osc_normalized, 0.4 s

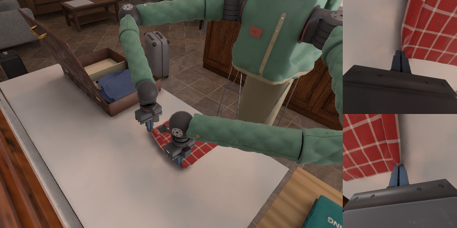R 750 -149 45, 0 0 -100, 100 -9 0, 2. L 782 71 44, 1 0 -100, -100 9 -1, 2. Base. Camera 1146 394 736, -52 -53 -67, -72 69 1

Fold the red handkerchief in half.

[-0.162, 0.014, 0.148, -0.007, -0.102, -0.002, 1.00, -0.172, 0.012, 0.161, -0.013, -0.107, 0.000, 1.00, 0.000, 0.000, 0.000]
